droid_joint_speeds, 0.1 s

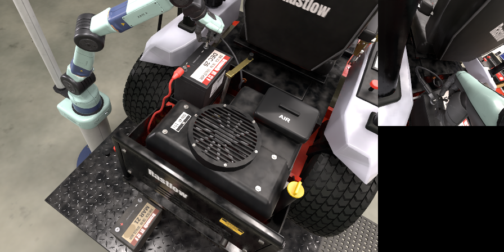R joints -3 27 34 31 -5 89 -18, 551 225 1326, 0 0 -100, 71 71 0, 2, tips 17 33 107, 18 56 109, 6 45 62, -11 42 56, -22 42 51. Camera 859 -480 1929, -23 50 -83, 84 54 9

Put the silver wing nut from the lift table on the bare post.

[0.03, -0.02, 0.00, 0.07, 0.02, -0.04, -0.01, 1.00, 0.000, 0.000, 0.000, 0.000, 0.000, 0.000, 0.000, 0.000, 0.000, 0.000, 0.000, 0.000, 0.000, 0.000, 0.000]
